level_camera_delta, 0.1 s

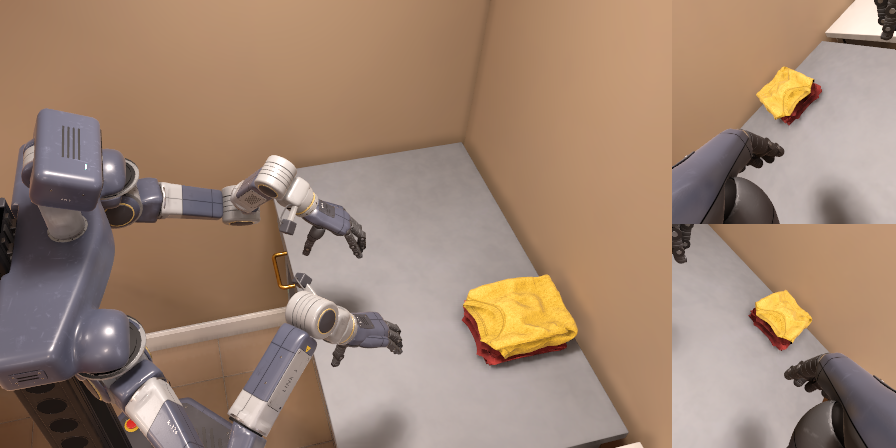R 56 1117 716, 0 100 0, 89 0 46, 96, tips 15 -12 123, 21 106 124, 4 106 125, -13 106 122, -28 101 104. L -3 1117 967, 0 100 0, -100 0 1, 96, tips 15 12 123, 21 -104 125, 4 -106 126, -13 -107 121, -28 -103 103. Base. Camera 2180, 0 73 68, 100 0 0

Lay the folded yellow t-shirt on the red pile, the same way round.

done
